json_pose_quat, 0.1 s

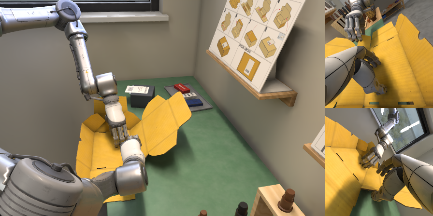R 594 -90 865, 37 53 -76, -9 84 54, 59, tips 12 12 134, 25 87 135, 6 87 135, -11 88 131. L 548 97 818, 0 -1 -100, -18 98 -1, 66, tips 12 -8 134, 25 -90 135, 7 -91 135, -11 -92 131. Base. Camera 446 -803 1495, 28 82 -51, 95 -30 3
{"right": {"position": [0.594, -0.090, 0.865], "rotation": [0.194, 0.012, 0.939, 0.283], "gripper": 0.059, "thumb": [0.012, 0.012, 0.134], "index": [0.025, 0.087, 0.135], "middle": [0.006, 0.087, 0.135], "ring": [-0.011, 0.088, 0.131]}, "left": {"position": [0.548, 0.097, 0.818], "rotation": [0.002, -0.091, 0.996, -0.003], "gripper": 0.066, "thumb": [0.012, -0.008, 0.134], "index": [0.025, -0.090, 0.135], "middle": [0.007, -0.091, 0.135], "ring": [-0.011, -0.092, 0.131]}, "base": [0.000, 0.000, 0.000]}

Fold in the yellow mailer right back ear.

{"right": {"position": [0.576, -0.068, 0.883], "rotation": [0.193, 0.011, 0.939, 0.285], "gripper": 0.055, "thumb": [0.013, 0.016, 0.134]}, "left": {"position": [0.547, 0.099, 0.807], "rotation": [-0.001, -0.091, 0.996, -0.006], "gripper": 0.064, "thumb": [0.012, -0.012, 0.134], "index": [0.025, -0.092, 0.135], "middle": [0.007, -0.092, 0.135], "ring": [-0.011, -0.093, 0.131]}}
